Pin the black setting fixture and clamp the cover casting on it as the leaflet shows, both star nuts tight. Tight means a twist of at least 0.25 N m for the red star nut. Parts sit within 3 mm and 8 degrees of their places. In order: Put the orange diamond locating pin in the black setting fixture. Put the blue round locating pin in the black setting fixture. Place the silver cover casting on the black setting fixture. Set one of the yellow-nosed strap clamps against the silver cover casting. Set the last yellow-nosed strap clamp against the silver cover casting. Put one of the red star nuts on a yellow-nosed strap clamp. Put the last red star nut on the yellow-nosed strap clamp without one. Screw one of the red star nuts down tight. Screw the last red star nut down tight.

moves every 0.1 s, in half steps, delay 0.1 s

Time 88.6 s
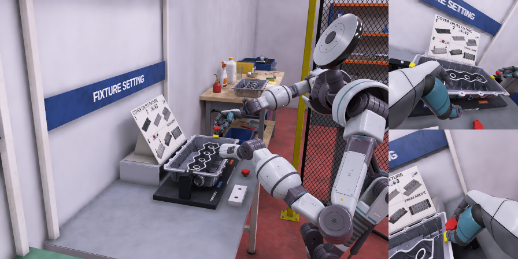C518 R540664775443562446431500573019t522530653i523583655m509556579e695602819 L552666664518563576597501476040t521483653i522401655m509445592e630676528

L570554553
L567558548
L557562544
L540564541
L523558534
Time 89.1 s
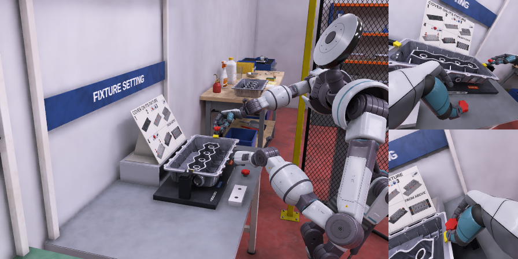C518 R540664775443562446431500573019t522530653i523584655m509556579e695602819 L570681677519562576597500476040t521483653i522401655m509445592e643688536

L510548524500500498500
L504532515
L501516506
hold
hold
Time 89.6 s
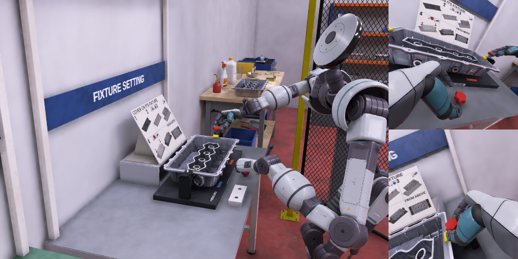C518 R540664775443562446431500573019t522530653i523584655m509556579e695602819 L573692683519562576597499476040t521483653i522401655m509445592e649692541

L498506510t500497500i500503500
L499514520
L500520526502500498500t500493500i500507500m500500498
L499522530t500498500i500502500m500500501
L499520530t500496500i500505500m500501500e498512524
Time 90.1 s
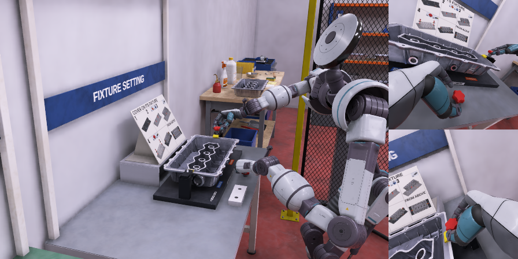C518 R540664775443562446431500573019t522530653i523584655m509556579e695602819 L573695687520561577597499476034t521479653i522405655m509445592e649694545

L501520529t500501500i500498500m500500501
L502516525
L503514521t500502500m500500501
L500508512
hold
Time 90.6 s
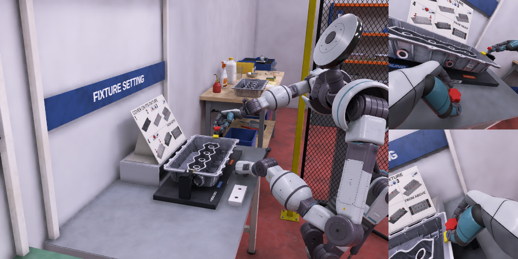C518 R540664775443562446431500573019t522530653i523584655m509556579e695602819 L573699694520561577597499476034t521479653i522404655m509446593e649697551

hold
hold
Lt500496500i500504500
Lt500495500i500505500
Lt500495500i500505500
Lt500496500i501505500
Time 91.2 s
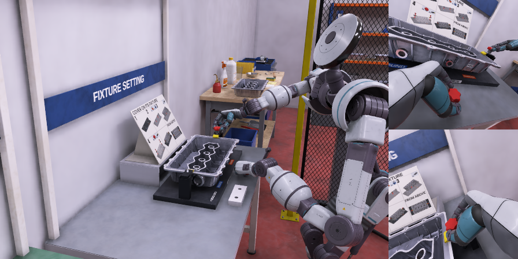C518 R540664775443562446431500573019t522530653i523584655m509556579e695602819 L573699694520561577597499476029t521476653i522408655m509446593e649697551

Lt500496500i501505500
Li501505500
Lt500496500i500505500
Lt500496500i500505500
Lt499500500i499500500
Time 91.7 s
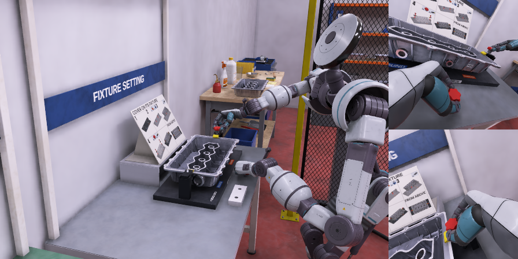C518 R540664775443562446431500573019t522530653i523584655m509556579e695602819 L573699694520561577597499476021t522472653i523414655m509446593e649697551

Rt502513498i502485496 Lt500496499i500505499m500500499
Lt501491498i502510497m500500496
Lt501486497i502515496
Lm500500496
Lt501486497m500500496
Lm500500496
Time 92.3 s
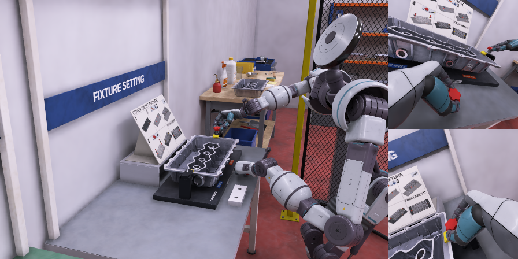C518 R540664775443562446431500573020t522529653i523583655m509556579e695602819 L573699694520561577597499476019t521470653i523416654m509446589e649697551

Li502513497m500500496
Lm500500496
hold
Lm500500496
R500500498t501507499i501493498 L500492500
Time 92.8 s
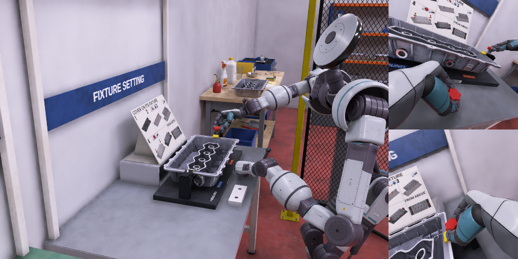C518 R540664775443562446431500573020t522529653i523583655m509556579e695602819 L573699694520561577597499476019t521470653i523416654m509446583e649697551

R500498498t500499500i500499500 L500478500
Ri500501500 L499460494500498500500m500499498
R500498498t500499500 L499442482500496500500
Rt500499500 L499440457498490500500
Ri500501500 L498448427498482500500e527488458
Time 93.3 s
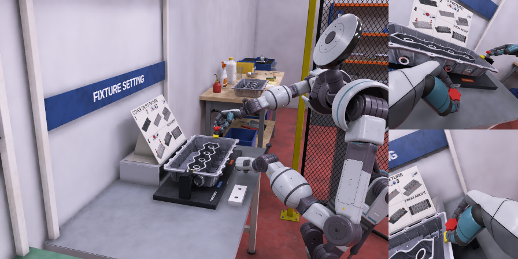C518 R540664775443562446431500573022t522528653i523585655m509556579e695602819 L573691692519561577597499477019t521470653i523416654m509445579e648697551

R500498500t500495500i499505500m500500501 L495456410500478500500
R502496498t500492500i499510499m500499506 L486456406500478500500
R500498500504496499500t500491500i499511499m500500507 L471458410500476500500
R498498500511488498500t500495500m500500507 L455458417500474500500
R496498499517480495500i500503500m500500507 L444460423500476500500e498486477
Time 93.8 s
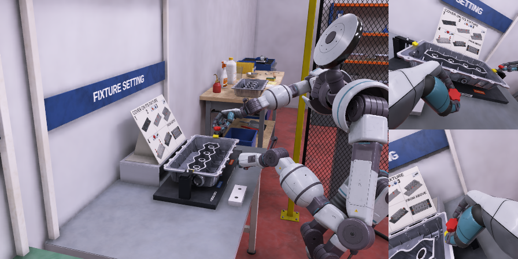C518 R540663774444563446431499572033t522521653i522594654m509555583e695601819 L569678670503561579600499497019t521470653i523416654m509445579e656693540

R496496499521474494500m500499506 L435460428498476500500e483488483
R494496499523472494500m500499505 L428462433498476500500e477492494
R496496499523474494500 L425466438500476500500e471496503
R496496499523474494500m500500502 L420466446500476502500e464498510
R496496499523474494500 L415466449498474502500e457500517
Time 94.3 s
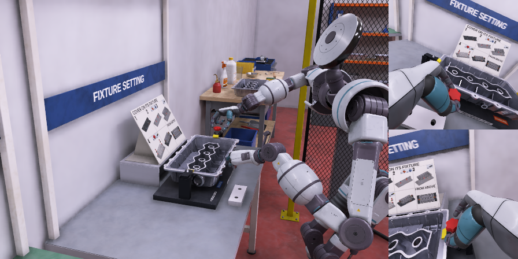C518 R540663774459575449416491554037t522519653i522597654m509554592e688588821 L551668651486561578598499519019t521470653i523416654m509445579e653690536

R496494497523474494500 L413468453498474500500e451500524
R497496495523472494500 L412470458500476500500e448500530
R496496497523472494500 L407472464500476502500e443500535
R496496497523474494500 L406474470498474502500e438498540
R497496495523474494500 L405474472498474502500e436496544
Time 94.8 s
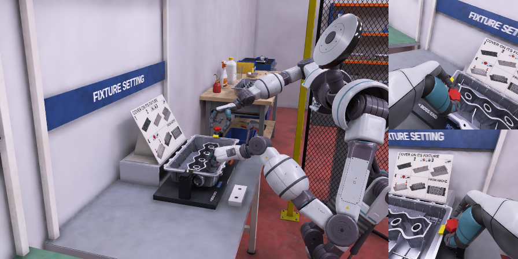C518 R540662774475588458405487529037t522519653i522597654m509554593e681579821 L527659638469561573592499540019t521470653i523416654m509445579e640690542

R497498495523472494500 L403474473498476502500e433494545
R496500497523472494500 L407482476500476500500e440494544
R496498497523474494500 L412492479500478500500e449492540
R499498496523474494500 L436506485498484502500
R499498494523474494500 L469524493498490502500
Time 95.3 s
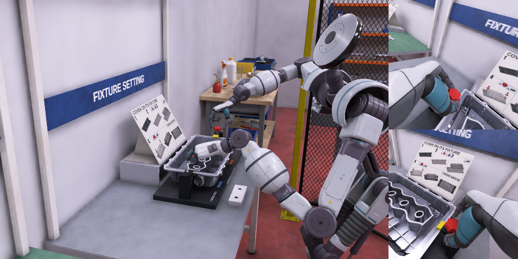C518 R540662774489596474401489502037t522519653i522597654m509554593e676578822 L501654631454561564581499559019t521470653i523416654m509445579e623688553

R499498496523474494500 L494528499
R499498496523474494500 Lt503487497
R497500495521474494500
R497500495519476495500
R498500498515484496500
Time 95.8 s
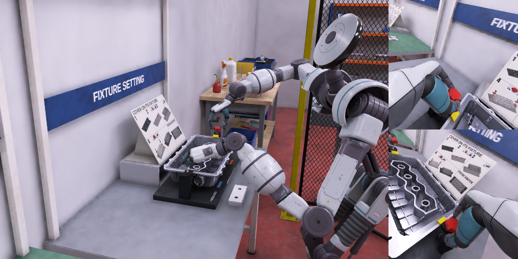C518 R540662773498600494403497476037t522519653i522597654m509554593e669581822 L497658630451562562578500562019t522470653i523416654m509445579e624689555

L500500500
hold
hold
R500500500
hold
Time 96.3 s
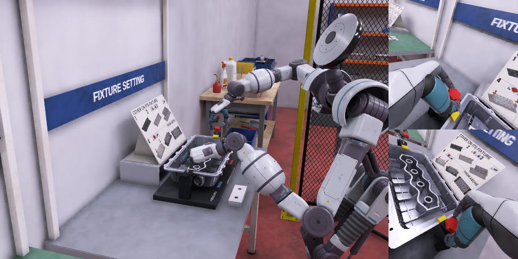C518 R539662773500600500405500469037t522519653i522597654m509554593e668582822 L497658630451562562578500562019t522470653i523416654m509445579e624689555

hold
L500500502
R500500500500498500500 Lt501487497
hold
R500500500
hold
L500502498
L505508497502500502500
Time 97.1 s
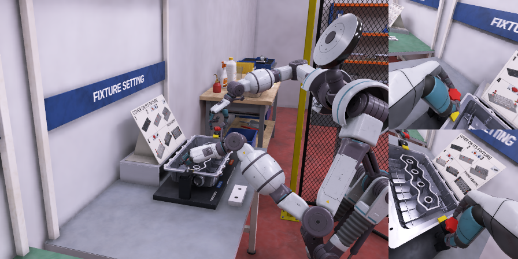C518 R539662773500600500405500468037t522519653i522597654m509554593e667582822 L497658630451562562578500562019t522470653i523416654m509445579e623689555

L507514495501500504500
L507516497501500504500
L502516498
L500514498
L500514500500502502500
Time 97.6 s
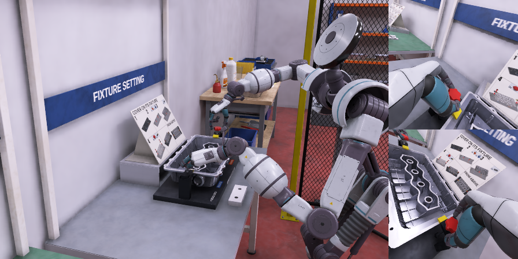C518 R539662773500600500405500468037t522519653i522597654m509554593e667582822 L498661629450560562578501562019t522470653i523416654m509445579e628691555

L498510498500516500500e501484462
L496504497500532500500e491466432
L495500495500538500500t499489498
L495500495502540500500
L495500495502540498500
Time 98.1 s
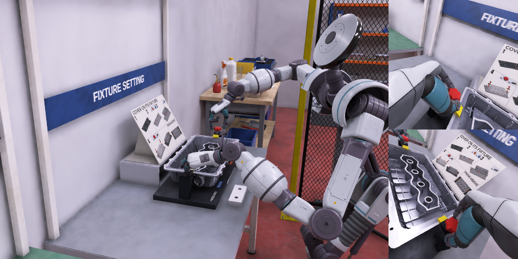C518 R539662773500600500405500468037t522519653i522597654m509554593e667582822 L497663629464560571590502543019t523469652i523415654m509445579e627685544

L495500495502538498500
L497500495502524500500
hold
L500500498500502500500
hold
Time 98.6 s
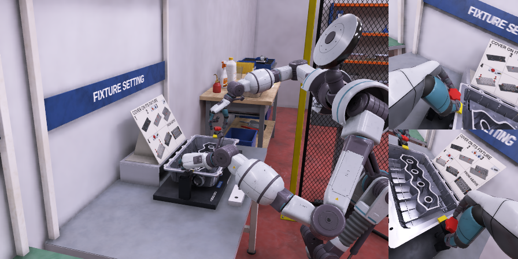C518 R539662773500600500405500468037t522519653i522597654m509554593e667582822 L497663629480560578597502523019t523470653i523415654m509445579e623676533

Lt499491498i501511498
Lt500497499i501504499
L502498500t500501500i500499500
hold
Lt500501500i500499500
hold
L500498500498500498500t500503500i500497500
Lt500507500i499493500m500501504
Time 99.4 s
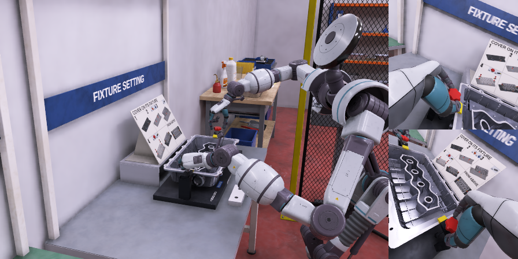C518 R539662773500600500405500468037t522519653i522597654m509554593e667582822 L497663629481560578597502523023t523472653i523413655m509445579e623676532

L500498500498500500500t499509501i499489500m500501508
L500498502489500496500t499507500i499492500m500502509
L499494504477498492500t499504500m500500508
L499492506469498491500m500499506
L499494508465498490500
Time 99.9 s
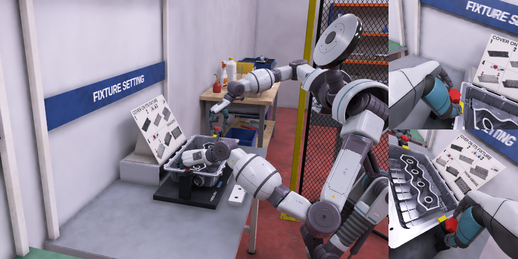C518 R539662773500600500405500468037t522519653i522597654m509554593e667582822 L497662629482569570597500524036t522481653i522403655m509446589e619673533

L499494508463496490500m500500503
L499494508461496489500e435456513
L497494508462498487500
L497494508464498488500
L498496510463496490500
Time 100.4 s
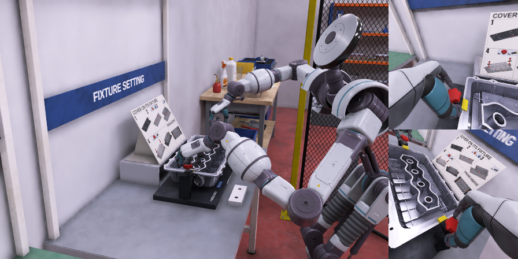C518 R539662773500600500405500468037t522519653i522597654m509554593e667582822 L497662630489590543596499527037t522481653i522403655m509446593e603664536

L498498510461496489500
L498498510462498487500
L497498508464498488500
L499500508467498490500
L499500506471498491500
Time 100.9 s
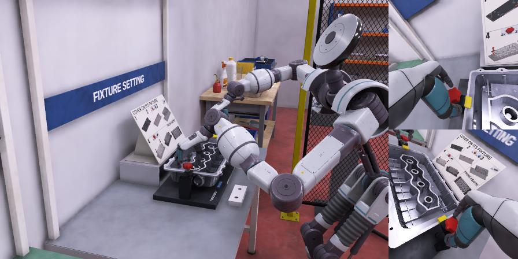C518 R539662773500600500405500468037t522519653i522597654m509554593e667582822 L497662630497599511595500530037t522481653i522403655m509446593e588654545

L499500506481498495500
hold
hold
hold
R506502503500496500500 L507498505502502500500e501496494
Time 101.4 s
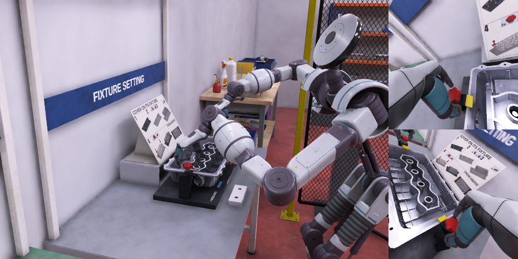C518 R539662773500600500405500468037t522519653i522597654m509554593e667582822 L497662631500600499595500532037t522481653i522403655m509446593e583650550

R509504508498490500500 L514496511502504500500
R513502508498492500500 L516494511502504502500
R513500508 L516498511
R508500522 L514500523i500501500
R508500538 L514500537
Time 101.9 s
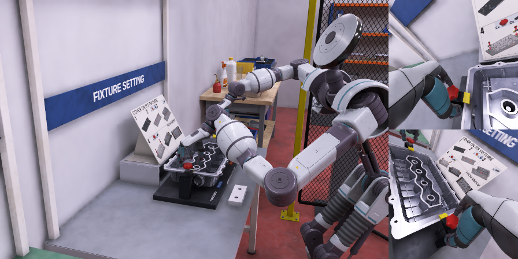C518 R542662775500600500407500463038t522519653i522600654m509554593e670580822 L500661633499600501595501530039t522481653i521399655m509446593e584650549

R519502544i500496500 L523500541i501506500
R534502538 L537500535i501508500
R546500518i500493501 L548500516i501509499
R551498499 L550498494i500508499e513508484
R545500475500498498500i501492500 L541500475e517502470
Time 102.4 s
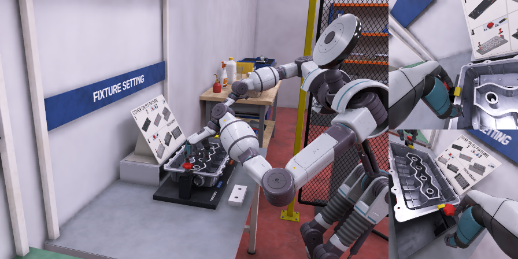C518 R549662783500600499407500464038t522519653i520601655m509554593e677576821 L508661641498600501596501529036t522481653i522404654m509446593e583653553

R533500459i501495500 L527500460i499502500
R516502454 L509502457i500497500
R500502453 L493502456
R481502458i500502500 L476502461i500495501
R467502468i500504500 L465502470i499494501
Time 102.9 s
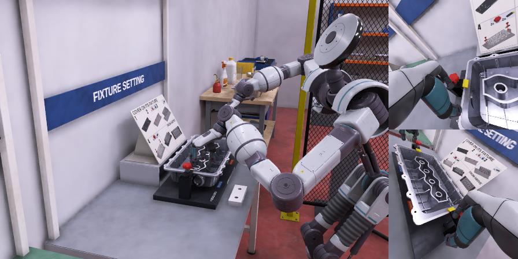C518 R554662773500600500407500463034t522519653i522591655m509554593e680573821 L512661630498600501596501529034t522481653i522408654m509446593e588653544

R456502484i500505499 L454502486i499492501
R451504500i500506500 L448504505i499490501
R456504519i499506500 L455504527
R466504535i499506500 L466502543i500494500e474490534
R484502548i498504500 L485500550i501499500
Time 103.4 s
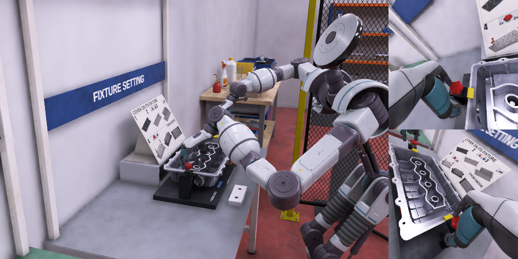C518 R543663772501600499407501463036t522519653i522597655m509554593e670579822 L502662629499600501595500530039t522481653i520398655m509446593e586651546

R502500549e514500500 L504498549i501502500
R521498544 L523500543i501504500
R533498534i500497500 L535498532i501506500
R543502520i500495500 L544500514i501507499
R549500500i501493500 L547500498i501508499
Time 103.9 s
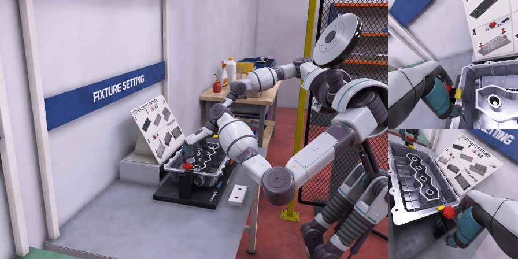C518 R546663783501600499407500463040t522519653i520604655m509554593e674578822 L505662640499600501596501530040t522481653i522397655m509446593e583651553

R546500478i501491500 L540500478i500507499
R539500460i501491500 L531498463i499505500
R521502449 L514500452e515498460
R503502450 L494502452
R481504454i500501500 L475502459i499497500
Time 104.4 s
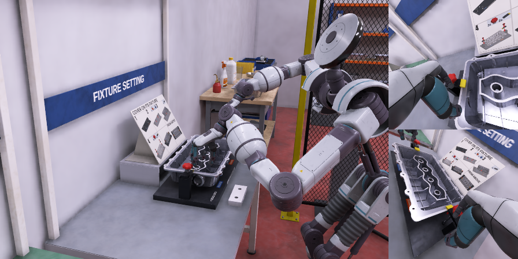C518 R555663776500600500407500464035t522519653i522593655m509554593e681573821 L514661633498600501596502529034t521481653i522408654m509446593e588653546

R467502466i500503500 L463502469
R458504483i500504500 L457504489i499495500
R455502500i500505500 L453502504i499493501
R456502519i499506500 L455502527i499491501
R464504534 L464504544i499493501
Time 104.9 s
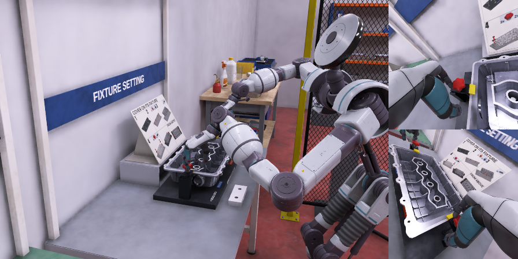C518 R546663770501600500407501463035t522519653i522595654m509554593e672579822 L504661627499600501595501531036t521481653i521404654m509446593e588652544

R480504547i499504500 L483502552e477494537
R499502551i499502500 L503500551i501502500e482496531
R519498544i499500500 L523498543i501504500
R535498534i499497500 L535498532i501505500
R543500520i500495500 L544498516i501507500
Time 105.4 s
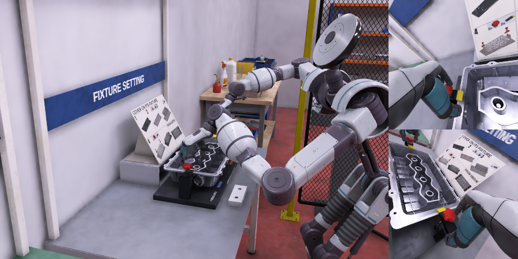C518 R544663781501600499407501463040t522519653i520604654m509554593e672579822 L503662639499600501595501530040t522481653i521396655m509446593e582651553

R548500502i501492500 L547500500i501508499
R546500479i501491500 L542500479i500508499
R539500460i501491500 L533498463i499506499
R523500449i500497500 L516500454
R503502448 L498502453i499501500e515492462
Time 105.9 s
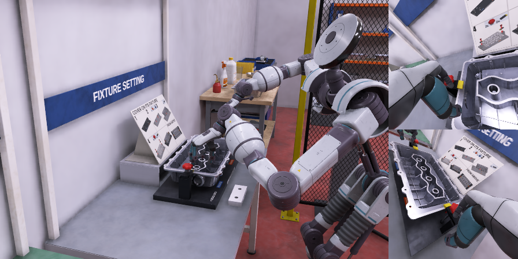C518 R555663779500600500407500464035t522519653i521594654m509554593e681573821 L513662636498600501596501529035t522481653i522407654m509446593e587654549

R483504457i500501500 L477504459i499498500
R469504466i500503500 L465502470i499495501
R458502483i500505500 L457502489
R454502498i500506500 L453502504i499493501
R457502517i499506500 L455502525i499491500
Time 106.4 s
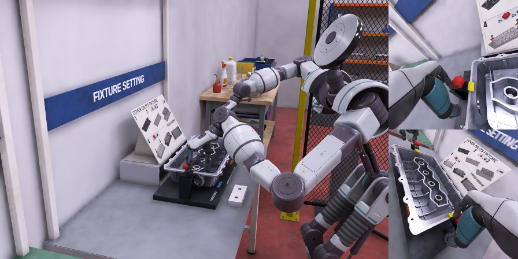C518 R548663770501600500407500463034t522519653i522593654m509554593e674576821 L507662626499600500595501530033t522481653i522409654m509446593e589652543

R464504534i499506500 L462504542i500493500
R478504547i498504500 L481502552i500498500
R497502550 L501500553i501501500e482498533
R519498544e525488498 L523498544i501503500
R532498536i499498501e537486498 L535498534i501505500
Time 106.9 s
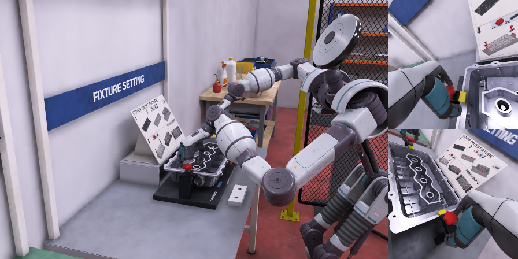C518 R542664779501600499407501463039t522519653i521602654m509554593e670579822 L501662637499600500595501530040t522481653i521397655m509446593e583651551

R541500519i500495501 L544498518i501507500
R548500502i501493500 L547498500i500508500
R548502482i501491500 L544502481i500507500
R541502464i501490500 L534500467i500505500
R524500468i501495500 L519500473
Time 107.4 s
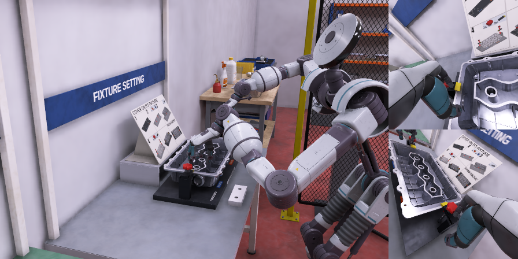C518 R553664782500600499407500464036t522519653i521595655m509554593e680574821 L512662638498600501596501529036t522481653i522404655m509446593e585654551

R507500485 Li499501500
Ri500500499 Li499499500
Ri500502500 Li499497500
R501504496i500504500 L498500500i500495500
R500502478i500505500 L495500481
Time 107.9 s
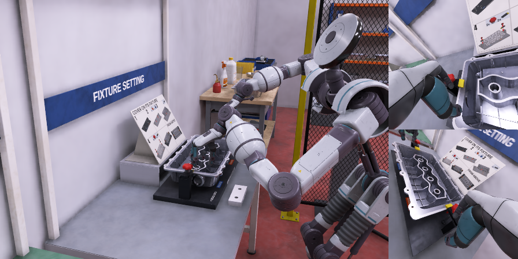C518 R555663779500600500407500463034t522519653i522592654m509554593e681573820 L514662636499600501595501530034t522481653i522407655m509446593e587654548

R497502461i500506500 L490502462i500495500
R483502457 L479502456i499493500
R468502462i500506501 L466504462i498489500e502486478
R457502478i499505501 L452506482i498487500
R452504498i499505500 L445506503i498484501
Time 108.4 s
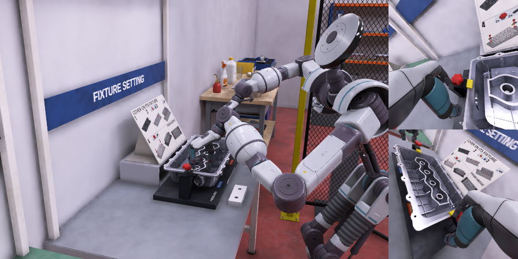C518 R551663770501600500407500463036t522519653i522597655m509554593e676575821 L510662627499600500595501530033t522481653i522410654m509446593e589653543

R454504520 L453506524i499489500
R464504530 L466502535
R476500520 L478498523i500499500
R485498506i499500500 L487498506i501502501
R487502494i499499500 L487502496i501505501
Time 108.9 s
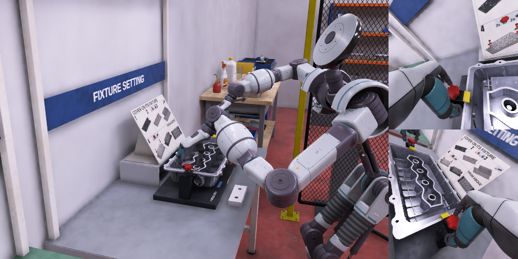C518 R541664774501600499407501463038t522519653i521601654m509554593e669580822 L500662632499600500595501530041t522481653i520395654m509446593e584651549

R483504491i500498500 L483504493i501507500
R487504496i501497500 L487504496
Li500504500
L500500500
hold
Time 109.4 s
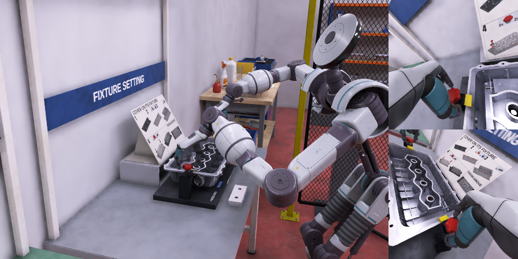C518 R539665773501600500407501463037t522519653i522598654m509554593e665582822 L497663631499600501596501530037t522481653i521402655m509446593e584651549

hold
hold
R500502500500494500500t500503500i500497500 L500502500500478500500t500498500i501504500
R500500500500490500500t500505500i500495500 L500500500500458498500t500496500i501505500e481502539
R500500500500492500500 L499500504500466500500i501506500
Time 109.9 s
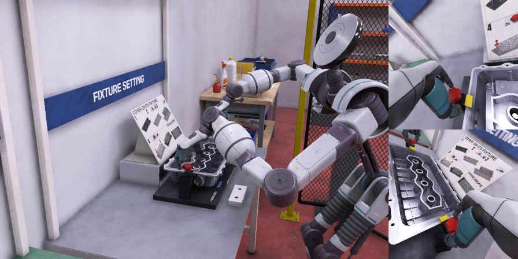C518 R539664772501600500408501461035t522520653i522596654m509554593e665582822 L497663630499600501592500540035t521480653i522405655m509446593e584651550

Rt499504500i500496500 L498502502498484500500t500496500i500506500
R500500498t499504500i500496500 Lt500497500i500506500
R500500498i501496500 Lt500497500i500502500
Rt500499500i500496500 Lt500496500i500500499
Ri501496500 Lt500496500
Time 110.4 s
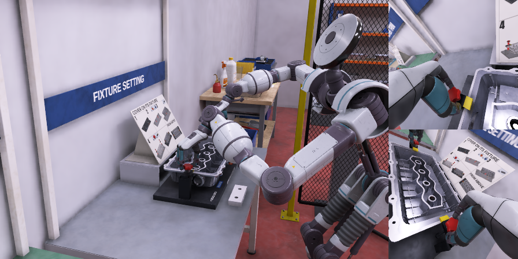C518 R539664772501600500409501458027t521525653i522590654m509554593e665583822 L497663631499600501587500550027t521475653i522411655m509446593e582651555

Ri500496500 Lt500496500i500499500
Ri501496500 Lt500496500i500499500
Ri500496500 Lt500496500i500499500
Ri500496500 Lt500496500
Rt501509499i501494499m500500499 Lt500501500
Rt502518497i502485496m500499496 Lt501492498i501509499m500500498
Rt501519497i502485496 Lt501484496i502517497m500501496
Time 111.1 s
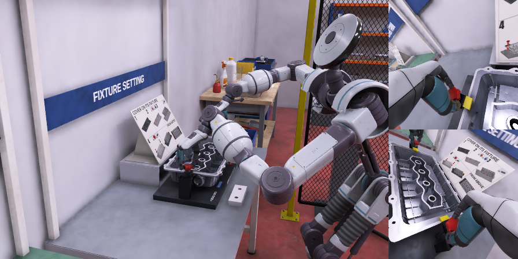C518 R539665772501600500409500458024t521525653i523584655m509554592e665583822 L497663631499600500587500550023t522470653i522409654m509446593e582651555

Rt501510498i501492498m500500496 L500500500t502478494i503522495
Rt501511498i501490497m500500496 Lm500500496
Rt502514498i502487497m500500496 Lt502478494i503520495m500500496
R500500500500504500500t501509499i501491498m500500496 L500498500500504500500m500500496
R500500500500524500500m500500496 L500498500500522500500m500500496
